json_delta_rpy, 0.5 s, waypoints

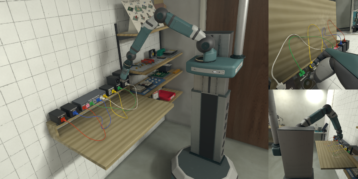R 236 -596 1029, -43 -59 -68, 84 3 -55, 10, tips 15 29 124, 15 65 126, 7 43 74. Base. Camera 1315 436 1589, -69 -60 -40, -61 78 -11

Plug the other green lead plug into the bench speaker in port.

{"arm": {"position": {"x": -1.1, "y": 40.6, "z": 20.3}, "rotation": {"roll": 0.3, "pitch": -0.2, "yaw": 0.6}, "grip": 0.10, "thumb": {"thumb_x": 0.2, "thumb_y": 0.1, "thumb_z": 0.0}, "index": {"index_x": 0.0, "index_y": -0.1, "index_z": -0.7}, "middle": {"middle_x": -0.4, "middle_y": -0.7, "middle_z": -0.5}}, "base": {"forward": 0.8, "left": 0.0, "turn_left": 0.0}}
